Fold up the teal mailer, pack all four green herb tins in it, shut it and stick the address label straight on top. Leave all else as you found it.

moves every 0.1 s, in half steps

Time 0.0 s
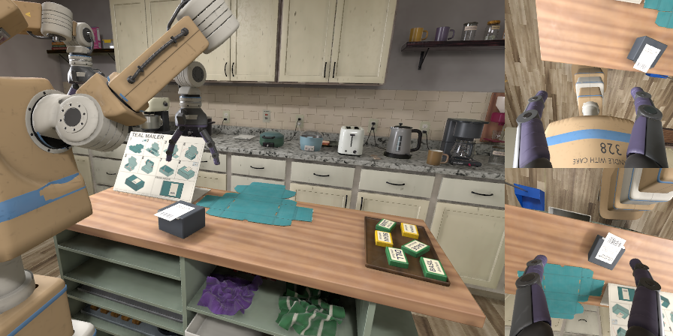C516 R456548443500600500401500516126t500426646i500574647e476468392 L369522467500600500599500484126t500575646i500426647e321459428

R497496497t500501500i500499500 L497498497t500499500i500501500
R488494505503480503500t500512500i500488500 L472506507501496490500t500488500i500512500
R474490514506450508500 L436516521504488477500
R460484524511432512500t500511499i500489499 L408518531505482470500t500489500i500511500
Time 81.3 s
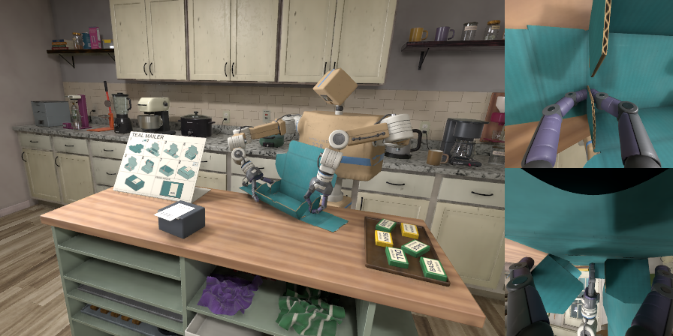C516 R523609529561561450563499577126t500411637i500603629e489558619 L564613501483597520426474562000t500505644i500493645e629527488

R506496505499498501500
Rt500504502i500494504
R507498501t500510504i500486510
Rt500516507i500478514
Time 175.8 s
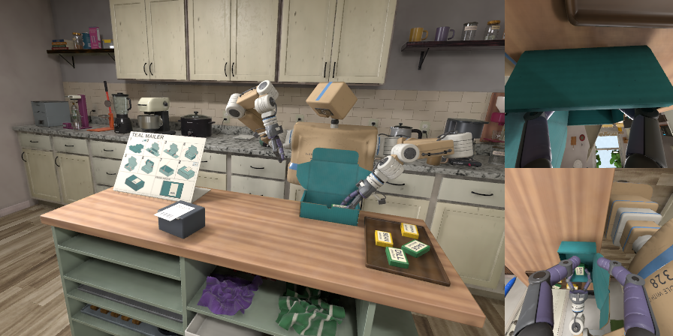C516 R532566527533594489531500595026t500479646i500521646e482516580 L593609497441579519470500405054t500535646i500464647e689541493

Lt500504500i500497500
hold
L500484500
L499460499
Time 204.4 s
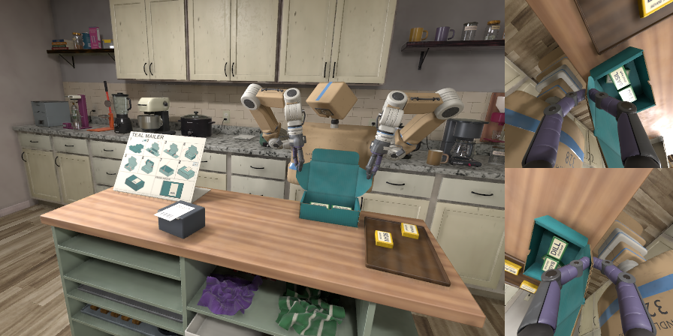C516 R552576524517598498472507596000t500495645i500508646e503504569 L618576503485599508421493439000t500506645i500493646e683504514

R505496473494444500500 L479498481496556504500
R508498470493442499500e532492485 L476498482495558506500
R512500471493442496500 L472500483496558507500
R517502472493442493500 L469502486498558509500
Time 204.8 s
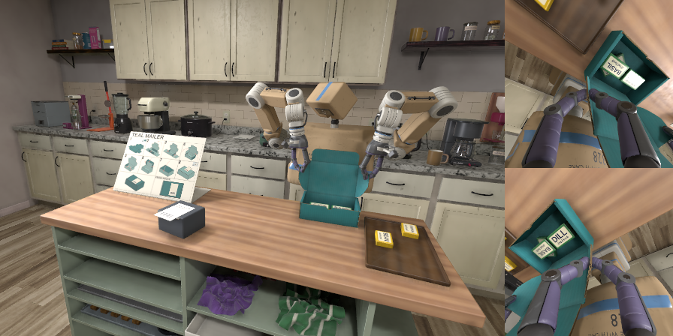C516 R554576518519598501439511579000t500495645i500508646e507503567 L613575499485598512405489473000t500506645i500493646e678503513

R521502473494444492500 L467504492499558510500
R524504476495444490500 L467504495501556508500
R524506479496448489500 L467506498504550511500
R522508482498456487500 L470508498506544511500
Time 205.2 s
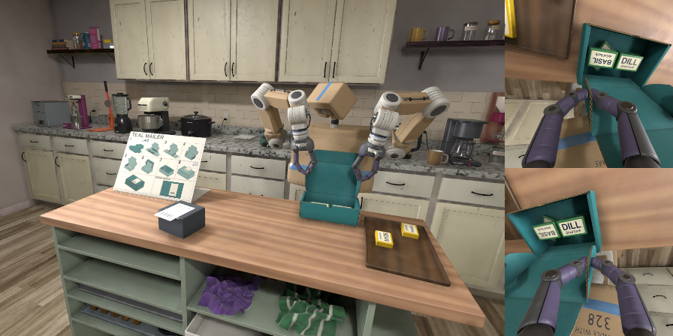C516 R558576512525597507415518549000t500494645i500508645e513504562 L606576497484597520402482511000t500507646i500494646e670504512

R509514478502476486500 L481516488510526509500
R496520475508494485500 L489522477515506508500
R490526472510502485500 L493526472519498506500i500528483
R488528474512504484500 L493530472519496506500
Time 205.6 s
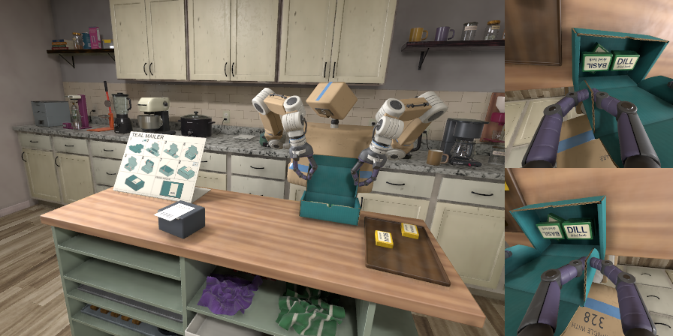C516 R557580506534593515414525544000t500493646i500507645e515509556 L604580491481593532404475515000t500507646i500494645e665508508

R490532478510504482500 L493532478517494507500
R493534481509504484500t500521488i500473485 L495534482517496507500
R493536483510506485500 L496538483519496506500
R493538486512506484500 L496538483519494506500
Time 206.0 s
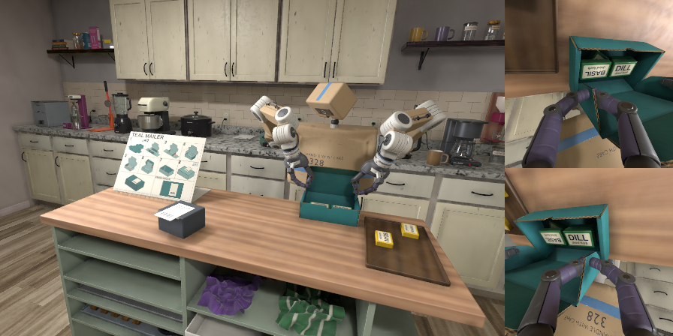C516 R555588501547585522419531550000t500493646i500507645e513519548 L602588486476585546405469507000t500508647i500494645e661518500

R492540488512506484500 L498540487519492506500t500477487i500527485
R495538490509508484500 L499538492516494506500
R497524497 L500524497509496505500
R500510503501504496500 L499510501
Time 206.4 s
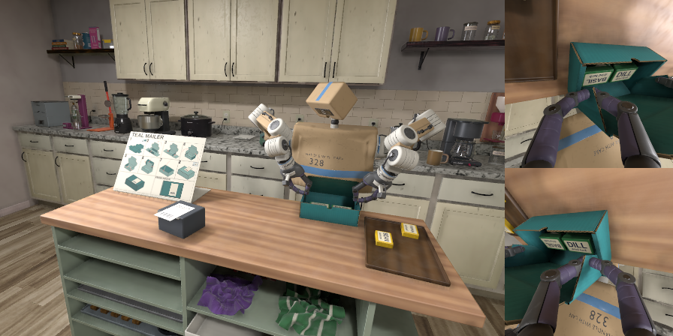C516 R554593499553581525423534554000t500492646i500507645e511525545 L602593484473581553406466503000t500509647i500494645e660524497

R502502504499502499500i500474486
hold
Rt500518491i500480491
Rt500506497i500493497
Rt500499500i500501500 Lt500476486i500526486
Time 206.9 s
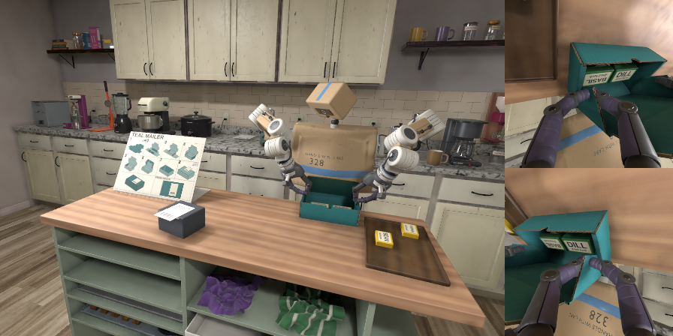C516 R554593499554580525423534554000t500490647i500507645e511525545 L602593484473581553406466503000t500509647i500494645e660524497

Rt500497500i500503500
Rt500495500i500506501
Rt500482499i500519501
Rt500473499i500535500
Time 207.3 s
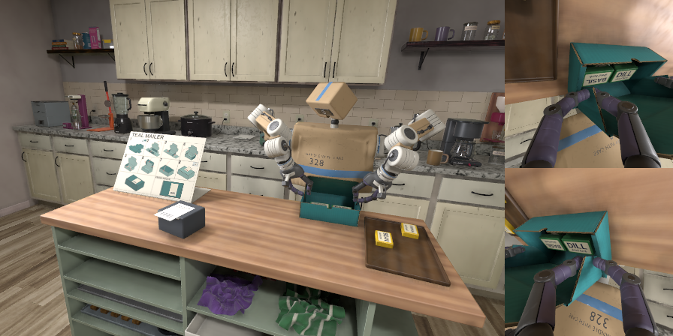C516 R554594499554580525423535554022t500479647i500518646e511526545 L602593484473581553406466503000t500509647i500494645e660524497

Rt500464498i500539500
Rt500456496i500535501 L499502504499498501500
Rt500462494i500521500
Rt500473494i500510500
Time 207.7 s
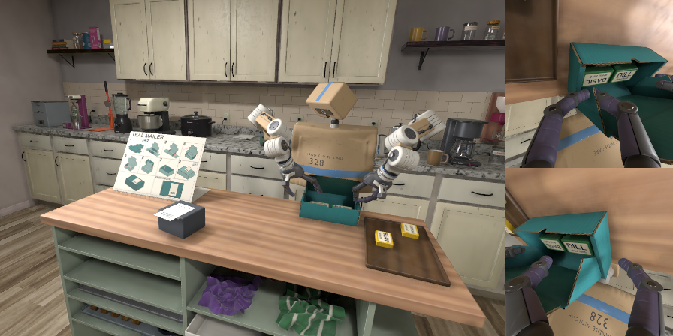C516 R554594499554580525423535554109t500431642i500556647e510526545 L602593484472580553406466503000t500509647i500494645e660524497

Lt500475485i500525487
Rt500497499
Rt500504501
Rt500508503
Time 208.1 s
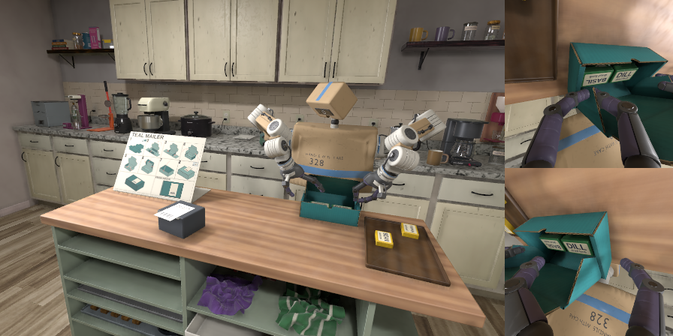C516 R554594499554580525424535554115t500426641i500558647e510526545 L602593484472580553406466503000t500509647i500494645e660524497

Rt500510504
R499496501t500510504
R495492488497502495500t500509503
R488486474495506488500t500508502
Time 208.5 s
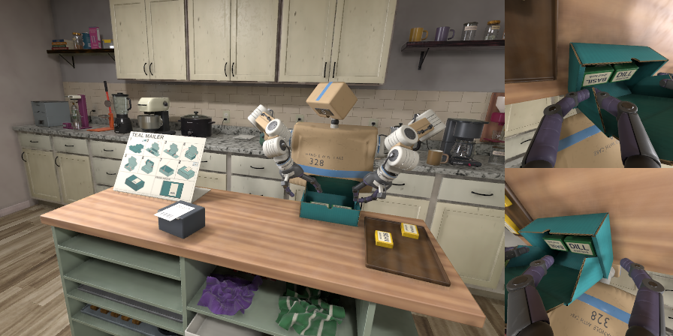C516 R553593497557579523425538555103t500438645i500558647e510526545 L602593484472580553406466503000t500509647i500494645e660524497

R484484467493508486500t500506501
R478484470492510485500t500503501
R450488499492520482500
R424490535491530476500t500499500 Li500524488
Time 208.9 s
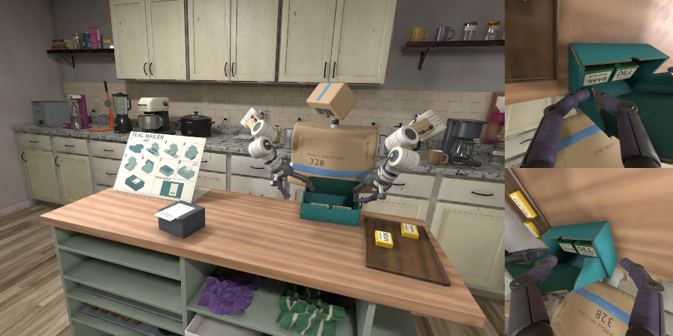C516 R545590493569572511438550560099t500442647i500558647e502530547 L602593484472580553406466503000t500509647i500494645e660524497

R432488565491538474500
R459482586490542472500
R495480594488542474500
R527484590490542472500
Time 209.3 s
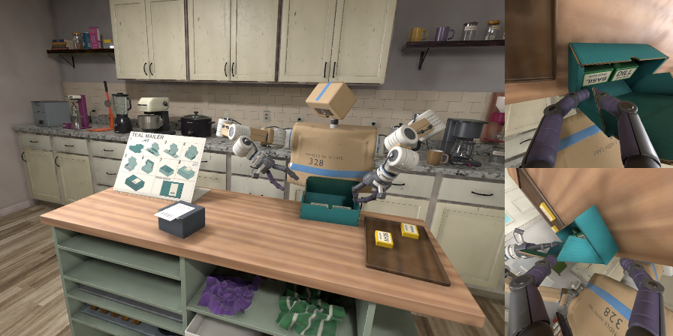C516 R539587510581556482470565570100t500441646i500558647e471543577 L602593484472580553406466502000t500509647i500494645e660524497

R562494563491536476500e462552594
R589504536493528481500 L503502503
R602510518495524482500
R601512509495522482500 Lt500474484i500523488
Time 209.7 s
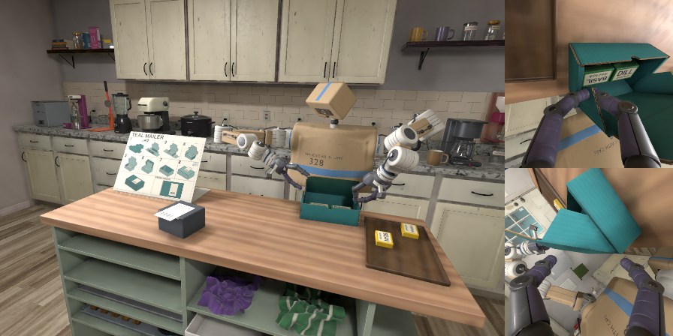C516 R560588517581542459498571570100t500441646i500558647e466554587 L602593484472580553406466503000t500508647i500494645e660524497

R594512500496518486500
R587512489498514490500
R587512480497510492500
R578510478498508493500
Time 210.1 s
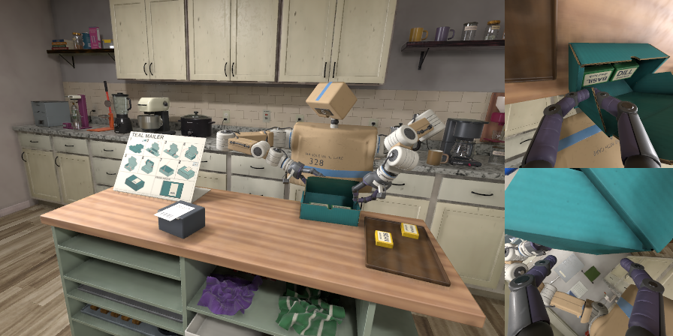C516 R576590513580536452508572569100t500441646i500558647e470557576 L602593484472580553406466503000t500508646i500494645e660524497

R550512483498506496500e525514447
R518512489
R501512493
R500512494
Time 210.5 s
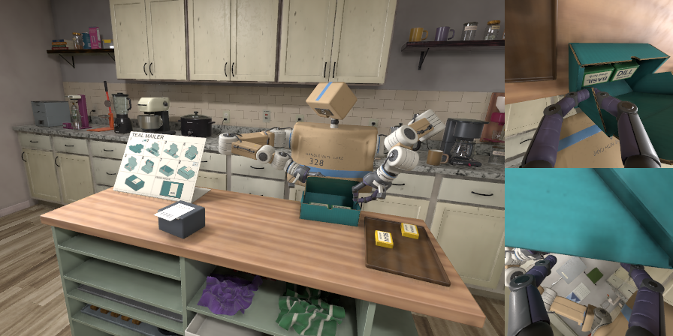C516 R579593510580535451510572568100t500441646i500558647e473560569 L602593484472580553406466502000t500508646i500494645e660524497

hold
Li500523490
hold
Rt500501500
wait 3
R503498503
hold
R503498503
hold
hold
Lt500486493i500512496
Lt500499500i500501500
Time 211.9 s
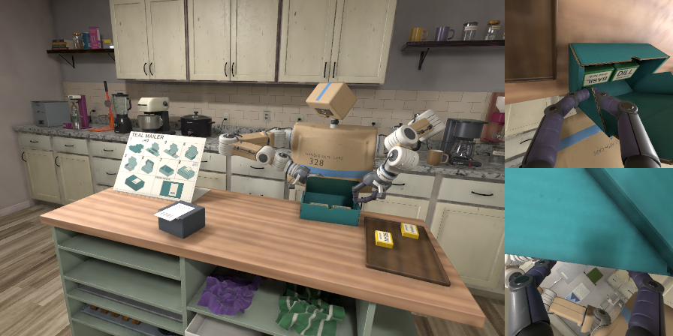C516 R580594510580535451510572568100t500441646i500558647e473561569 L602593484472580553406466503000t500509647i500494646e660524497

Rt500501500 Lt500502500i500498500
Lt500504500i500496500
Rt500501500 Lt500508499i500490500
Rt500499500 Lt500509499i500489501
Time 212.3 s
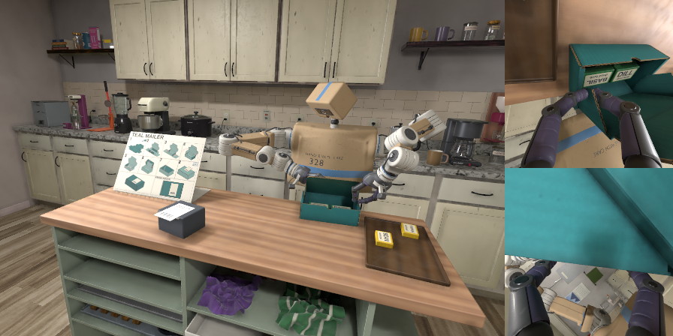C516 R580594510580535451510573568100t500442646i500558647e473561569 L602594484472581552406466502007t500513647i500490646e661524497

Rt500499500 Li500490501
Rt500500501 Lt500504499i500496501
Rt500501500
Li500501500
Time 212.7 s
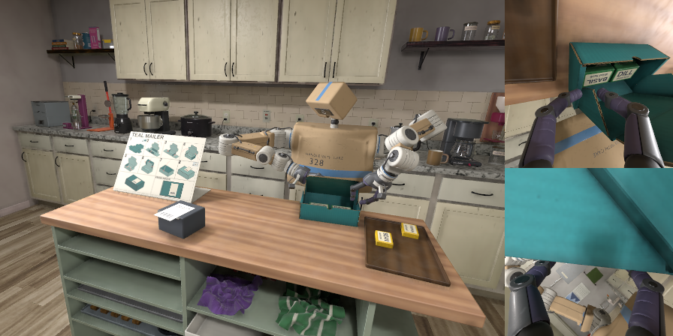C516 R580594510580535450510573568101t500441646i500558647e473561569 L602594484471580552406465502022t500521645i500482647e661524497

L500494494500498503500t500499500
L496488480502492510500
L495484469502490515500t500498500
L495484466502490515500
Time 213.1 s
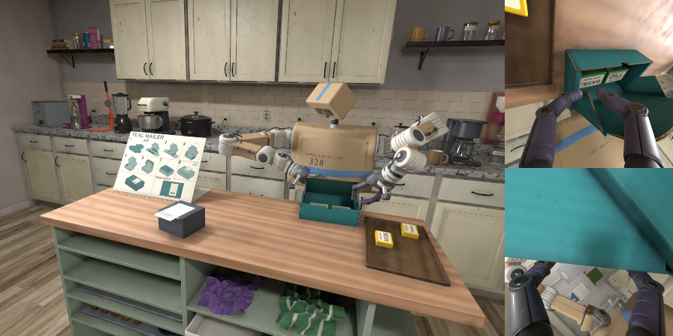C516 R580594510580535451510573568101t500441646i500558647e473561569 L600591479462577552409458496020t500519645i500482647e662526496

Rt500502500 L504486469514482505500t500498501
L523490477535470488500
L534494482550460477500
L537494485552458474500e486544485
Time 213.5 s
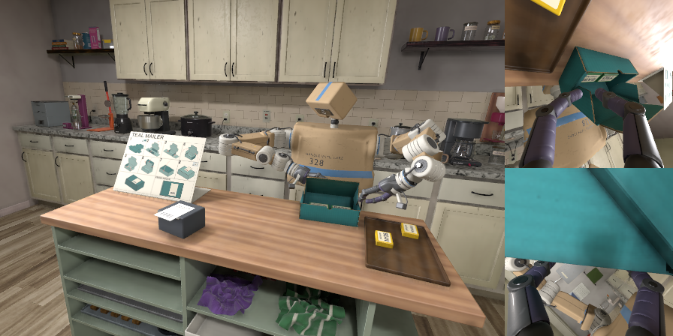C516 R580594510580535451510573568101t500441646i500558647e473561569 L605589473455565561411473464019t500518646i500482647e659532493

Rt500502501 L534490485552460474500e502546486
L530486487554460473500e509548484
L522480484555460471500e511552488
L512470484555458471500e508548488
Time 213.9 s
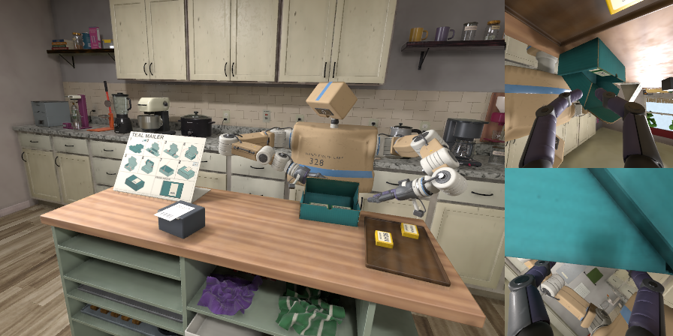C516 R580594510580535450510573568101t500441646i500558647e473561569 L610585469447549570425512435019t500518646i500482647e662541490

L503464484554458473500e508540494
Rt500503500 L495458485554458473500e505532494
L489456485554458473500e510522495
L485454487555456474500e520510496
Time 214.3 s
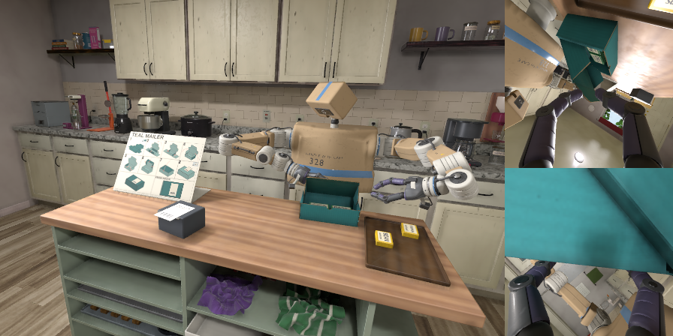C516 R580594510580535450510573568100t500441646i500558647e473561569 L608576465434533567454553429019t500518646i500482647e665546489

L480454490556456472500e524500500
L466456494555458471500e516494500
L443462501552458474500e499494499
L418468508551458476500
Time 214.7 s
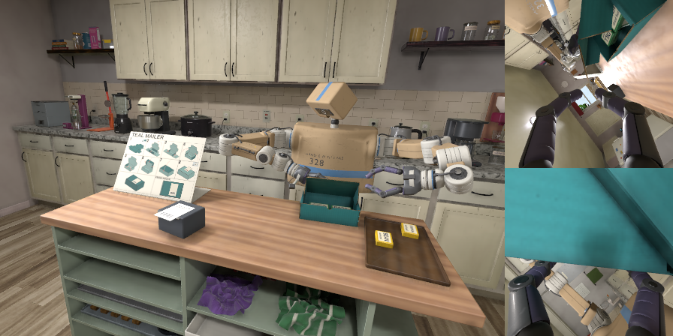C516 R580594510580535450510573568100t500442646i500558647e473561569 L598568463419522555489585449019t500518646i500482647e669545489

L405476520544466477500
L407482530530478484500
L412490537516488490500e460518500
L415494539e480528498
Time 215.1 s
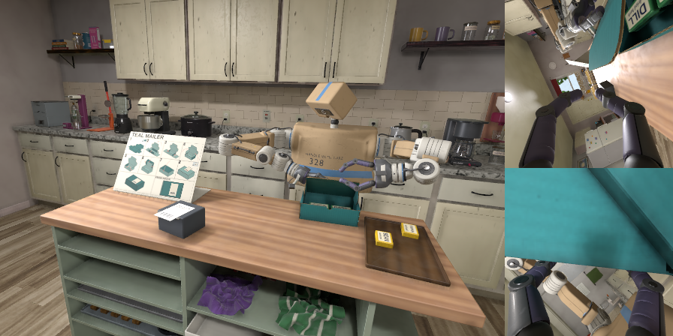C516 R580594510580535451510573568100t500442646i500558647e473561569 L577565468415521547505594467019t500518646i500482647e660547489

L439494529e489522498
Rt500501501 L473494516e493510502
Le497504500
hold
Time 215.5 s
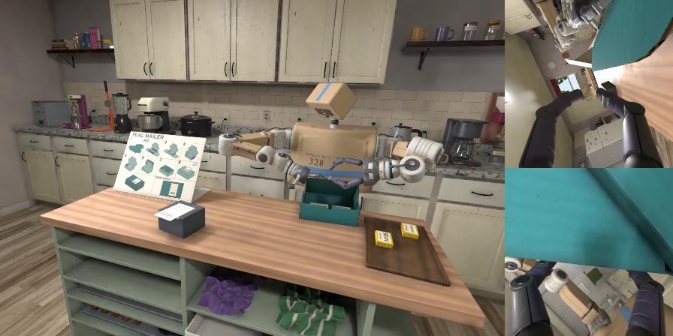C516 R580594511580535451510573568100t500442647i500558647e473561569 L571565471415521547505594466019t500518646i500482647e659550489

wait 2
Rt500501500
hold
L503498505
L505498507
Rt500501499
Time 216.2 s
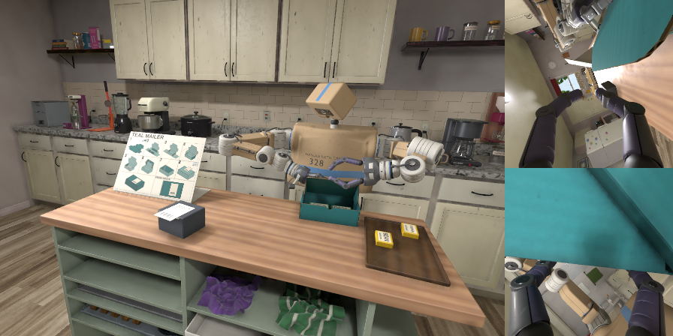C516 R580594510580535451510573568100t500442647i500558647e473561569 L571565471414521547505594466019t500518646i500482647e660550489

hold
hold
L504510511506498500500t500494500i500505500
Rt500501500 L507522517508496499500
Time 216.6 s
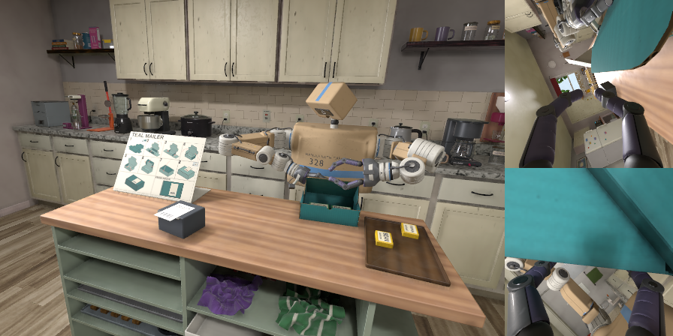C516 R580594510580535451510573568100t500442645i500558647e473561569 L571567472414520547505595469014t500515647i500484647e661552489

L510526516508494499500t500494500i500505500
Rt500500501 L508524518508494499500t500494500i500506500e531550498
L508520521507496498500t500494500i500505500e526542501
L509516524506498500500t500494500i500506500
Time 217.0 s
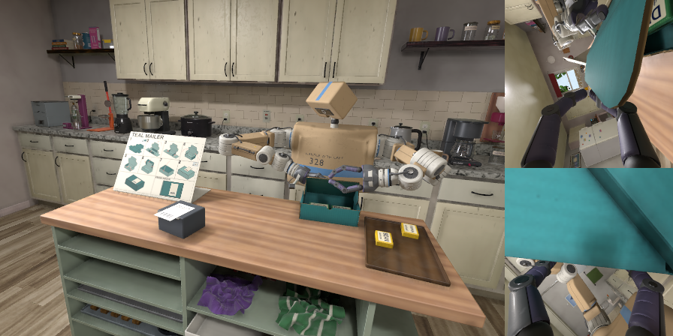C516 R580594510580535451510573568101t500441646i500558647e473561569 L573572475412519545507596474000t500507647i500490647e668563488

L505516518511500499500i500506500
L504516511518500495500t500495498i500507497
L502520507526500491500t500486492i500520489
L502524507532502491500t500477486i500533478e490500502
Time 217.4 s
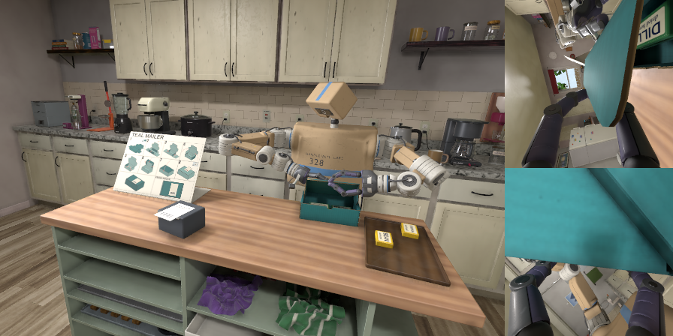C516 R580594511580535451510573568099t500442646i500558647e473561569 L573576476413515547511599490000t500503645i500493646e668568489

L502528507531502492500t500471480i500541468e489504501
L503528508528500493500t500472481e485512502
L502530513522500493500t500473481e485516502
Rt500498499 L502528515515502495500e489512504
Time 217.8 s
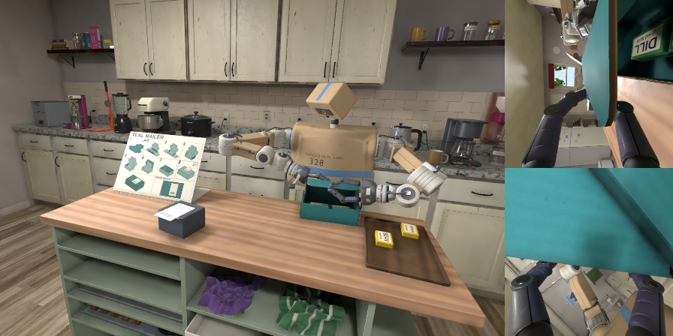C516 R580594511580535451510573567098t500444647i500558647e473561569 L573582476413510549516598508000t500502645i500493646e666571489

Rt500497499 L504528520510502498500
L504524522501502499500
Rt500496500 L506522524492502501500
Rt500496500 L507518525482502505500t500475482
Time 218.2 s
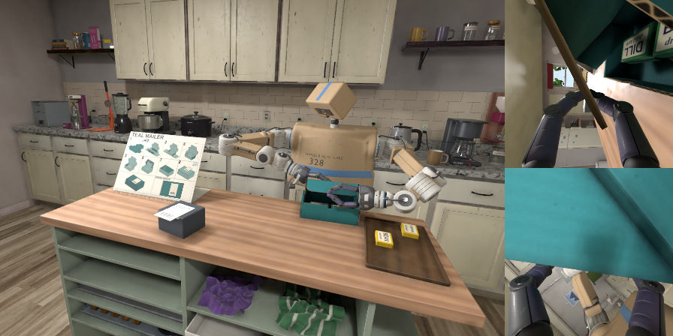C516 R580593511580535451510573567099t500444646i500559646e473561569 L574588479414511549516599507000t500501644i500493646e668576490

Rt500495499i500499500 L507512528472500507500
Rt500495499 L507510528466500508500
L507506528465502509500
Rt500495500 L506502527468502509500
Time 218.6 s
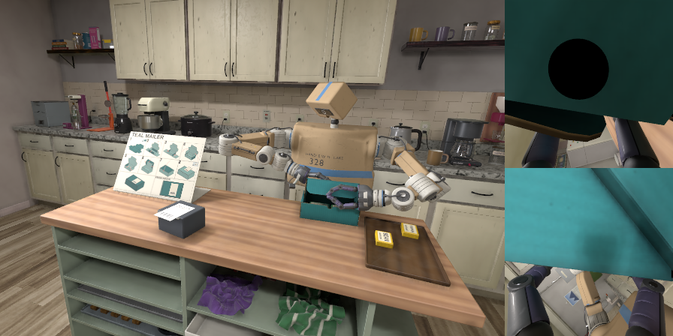C516 R580593511580534451510574567101t500441645i500558646e473561569 L575591483412517545510598483000t500500644i500493646e674582492

L504498520479502506500
L504496511492502503500
Rt500499500
hold
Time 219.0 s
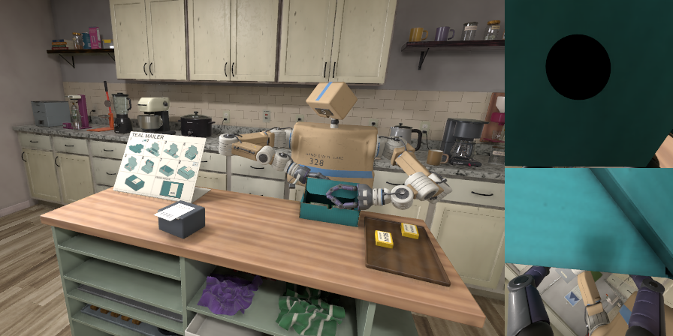C516 R580593511580535451510573567103t500439646i500558646e473561569 L575591485412518545508597477000t500501644i500492647e677583493

Rt500501500 L501494501t500476483
L496488486504502498500t500488491i500529480
L491482471508502497500t500513500i500500495
Rt500502500 L491476462t500527502i500478499
